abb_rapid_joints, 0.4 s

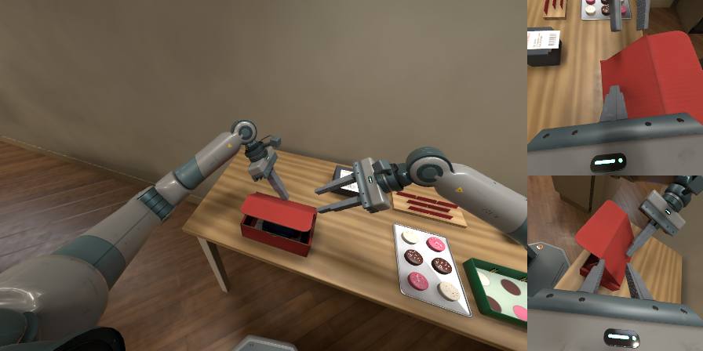R joints 59 52 -60 122 -88 61 -41, 525 -93 209, 9 71 -70, 96 12 24, 49. L joints 52 22 -45 95 -96 95 -38, 581 15 142, -20 -55 -81, -98 15 13, 0. Torso joints 787. Base. Camera 137 12 666, 71 12 -70, 17 -99 0
T_ROB_R: MoveAbsJ [58.9,51.5,-59.6,122.3,-88.1,60.7,-41.1], vmax, fine, tool0;
T_ROB_R: g_MoveTo 49.3;
T_ROB_L: MoveAbsJ [52.3,21.9,-44.9,94.5,-96.0,95.3,-38.3], vmax, fine, tool0;
T_ROB_L: g_MoveTo 0.0;
Set_torso [787.4];
Set_base [0.0,0.0,0.0];

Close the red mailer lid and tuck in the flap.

T_ROB_R: MoveAbsJ [60.7,43.3,-61.7,128.2,-84.4,59.6,-1.6], vmax, fine, tool0;
T_ROB_R: g_MoveTo 9.3;
T_ROB_L: MoveAbsJ [52.2,21.9,-45.0,94.5,-96.2,95.2,-38.5], vmax, fine, tool0;
Set_base [0.0,-0.1,0.0];
